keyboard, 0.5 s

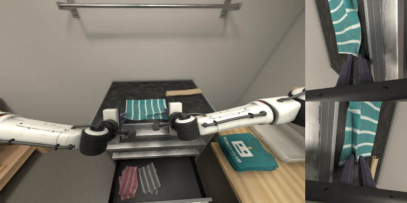R 77 398 389, -9 57 81, -3 -82 57, 13. L -151 398 353, 0 57 82, 3 82 -57, 14. Base. Head -3 40. Camera 1381, 0 64 77, 100 0 0

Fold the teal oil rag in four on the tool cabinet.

R> r8 w6 z15 L> a1 r8 w5 z13
